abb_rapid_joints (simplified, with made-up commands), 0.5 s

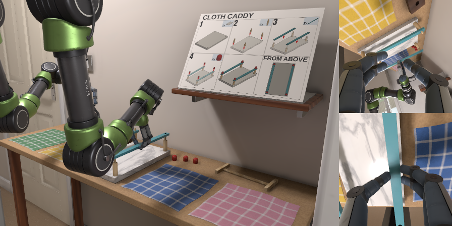R joints -10 1 114 41 -94 109, 479 -70 105, 15 6 -99, -1 -100 -6, 14, tips 0 -16 144, 12 15 146, -12 15 146. L joints 30 8 111 70 -91 153, 514 254 216, 9 -66 -74, 83 -36 42, 29, tips 0 24 145, 12 -23 147, -12 -23 147. Torso joints 665. Base. Camera -332 -792 501, 79 56 -24, 58 -81 1
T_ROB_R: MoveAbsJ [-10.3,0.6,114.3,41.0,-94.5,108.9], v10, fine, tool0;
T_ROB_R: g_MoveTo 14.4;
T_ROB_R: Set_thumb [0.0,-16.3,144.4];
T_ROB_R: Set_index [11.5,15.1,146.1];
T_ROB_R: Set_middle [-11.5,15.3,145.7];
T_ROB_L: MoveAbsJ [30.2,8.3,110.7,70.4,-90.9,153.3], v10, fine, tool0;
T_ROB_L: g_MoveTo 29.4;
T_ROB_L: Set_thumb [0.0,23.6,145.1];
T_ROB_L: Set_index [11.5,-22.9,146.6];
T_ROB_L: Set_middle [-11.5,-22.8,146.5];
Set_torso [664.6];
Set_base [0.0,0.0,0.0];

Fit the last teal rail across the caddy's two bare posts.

T_ROB_R: MoveAbsJ [-10.3,0.4,113.7,41.0,-93.9,108.4], v10, fine, tool0;
T_ROB_R: g_MoveTo 0.0;
T_ROB_R: Set_thumb [0.0,0.3,137.9];
T_ROB_R: Set_index [11.5,-1.4,139.2];
T_ROB_R: Set_middle [-11.5,-0.3,139.0];
T_ROB_L: g_MoveTo 30.1;
T_ROB_L: Set_thumb [0.0,23.9,145.2];
T_ROB_L: Set_index [11.5,-23.0,146.6];
T_ROB_L: Set_middle [-11.5,-22.6,146.5];
